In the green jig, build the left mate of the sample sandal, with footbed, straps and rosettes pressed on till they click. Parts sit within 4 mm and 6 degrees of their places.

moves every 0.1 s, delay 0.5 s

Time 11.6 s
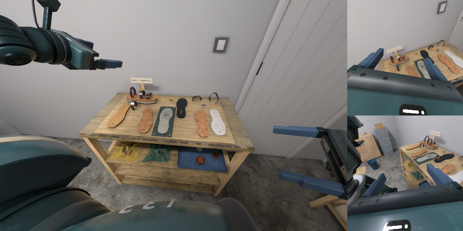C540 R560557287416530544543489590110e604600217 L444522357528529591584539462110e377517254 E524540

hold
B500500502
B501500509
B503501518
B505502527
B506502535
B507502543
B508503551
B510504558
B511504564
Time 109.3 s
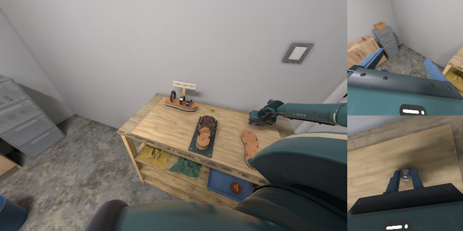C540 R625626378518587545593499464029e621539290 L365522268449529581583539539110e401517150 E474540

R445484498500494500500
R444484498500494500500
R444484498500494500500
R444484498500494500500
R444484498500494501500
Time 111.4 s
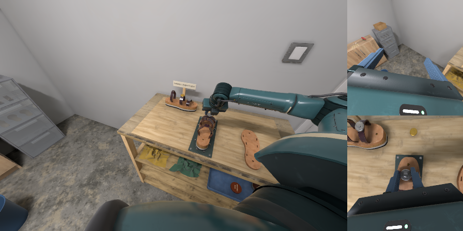C540 R552603376507587548599499488029e610547306 L365522268449529581583539539110e401517150 E474540

hold
hold
R500505500
R500508500
R500512500
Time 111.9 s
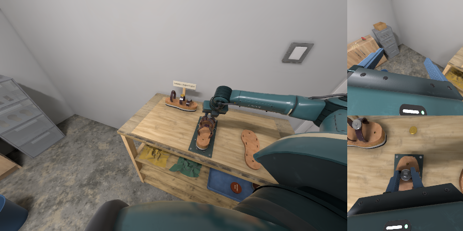C540 R552606375506587549599500488029e611547306 L365522268449529581583539539110e401517150 E474540

R500514500
R500514500
hold
hold
R500509500
R500504500
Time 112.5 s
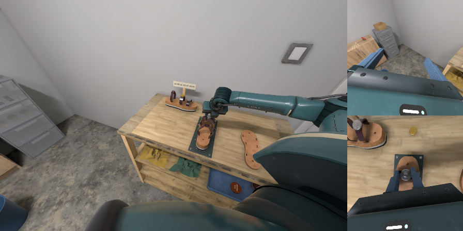C540 R552606376506586551599500488029e611547306 L365522268449529581583539539110e401517150 E474540

R500500500
R500497500
hold
hold
hold
hold
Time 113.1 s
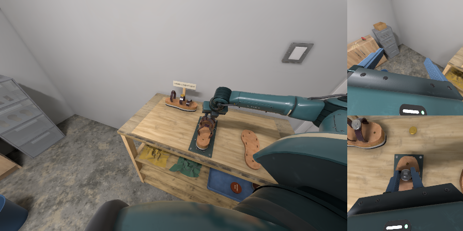C540 R552606375506587549599499488029e610547306 L365522268449529581583539539110e401517150 E474540

R500500500
R500502501500500500513
R501503501
hold
R500501499
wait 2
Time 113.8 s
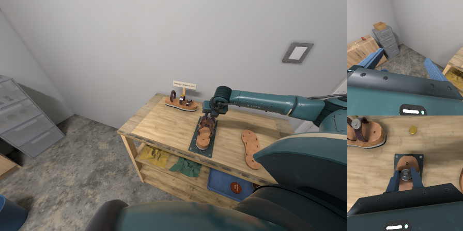C540 R552606375506587549599500488033e610547306 L365522268449529581583539539110e401517150 E474540

hold
R501490501
R503482506501500500503
R509485519
R516496533501500500500
R520509542502500500500
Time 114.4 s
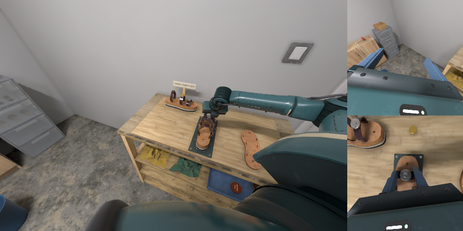C540 R552607375506587549599500488042e610547306 L365522268449529581583539539110e401517150 E474540

R521518543503500500500
R521522543503500499500
R521522543503500499500
R521521542
R519519537502500500500
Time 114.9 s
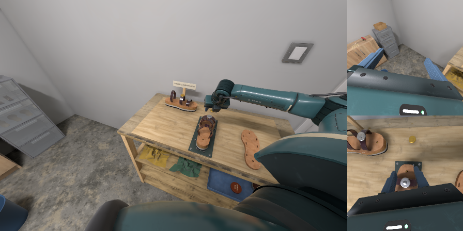C540 R557602385506586550599500488045e609547308 L365522268449529581583539539110e401517150 E474540

R514515528502500500500
R509511519502500499500
R504505509
hold
R500500500
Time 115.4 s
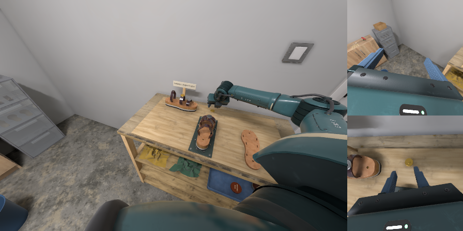C540 R567612406507585553599499488045e602552313 L365522268449529581583539539110e401517150 E474540

hold
R500501500
R499507500
R498513500
R498517501
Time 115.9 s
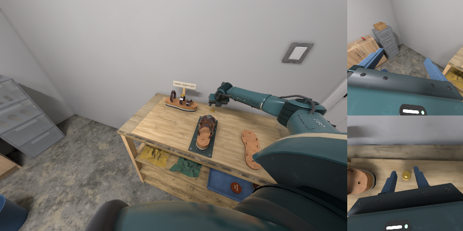C540 R571617414507583555599499488045e597555317 L365522268449529581583539539110e401517150 E474540

R500517501e495503503
R500514500
R500510500
hold
R500502500
hold
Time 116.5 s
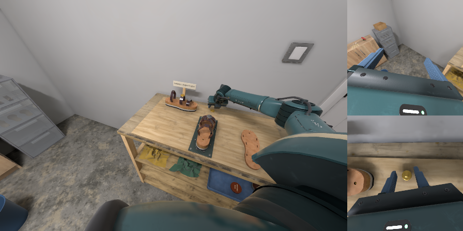C540 R571622414507583555599499488045e596557318 L365522268449529581583539539110e401516150 E474540

R500500500499499500460
R500500500499500500460
R500500500500500500460
R500500500500500500467
hold
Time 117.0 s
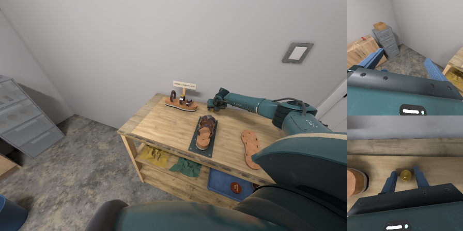C540 R570626414507583555599499488045e595558318 L365522268449529581583539539110e401517150 E474540

hold
hold
hold
R498490497
R496481493
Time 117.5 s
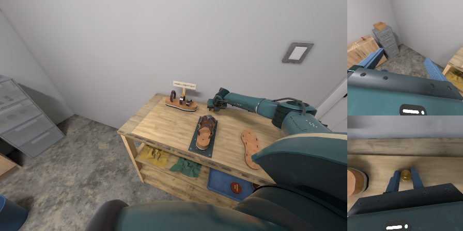C540 R571626414507584554599499489029e595558318 L365522268449529581583539539110e401517150 E474540

R491475482
R485473471
R482473463
R480474460
R480475459
R479474459
R480474459
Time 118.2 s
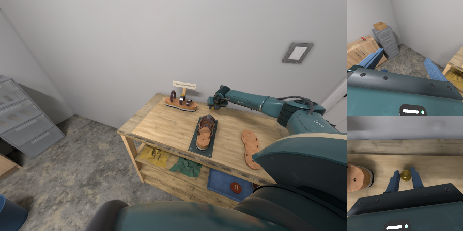C540 R568618409507584554599499489029e601554314 L365522268449529581583539539110e401517150 E474540

R479474459
R479475459
R480477460499500500500
R482487464
R485498470
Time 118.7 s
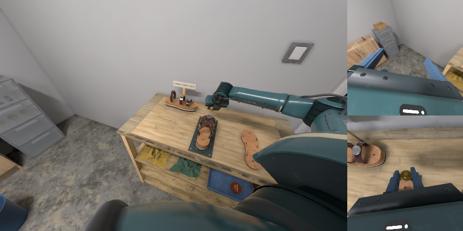C540 R557604388507583555599499489029e609547307 L365522268449529581583539539110e401517150 E474540

R490509482
R495514492
R499511498
hold
hold
